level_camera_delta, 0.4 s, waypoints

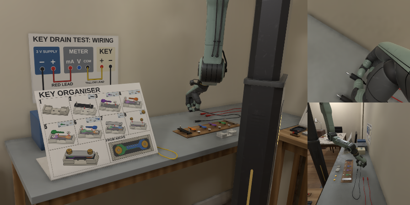R 234 413 1539, 6 99 -9, -41 11 91, 0, tips 22 42 129, 25 67 131, 8 52 84, -13 49 75. Base. Camera 1265, 1 23 97, 100 -3 0

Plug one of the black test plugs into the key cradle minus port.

R435477442490511492501t502508496i502491495m500500499r500499500 B500500500
